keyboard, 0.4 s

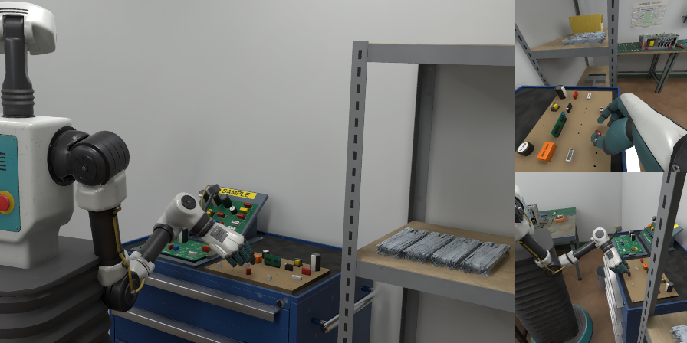R -16 544 1682, 46 76 46, 70 0 -71, 11, tips 15 28 124, 15 65 126, 7 44 74, -10 40 66, -22 39 60. Base. Camera 590, 0 18 98, 100 -3 0

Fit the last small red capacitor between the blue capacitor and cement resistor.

> a1 f6 e16 x1
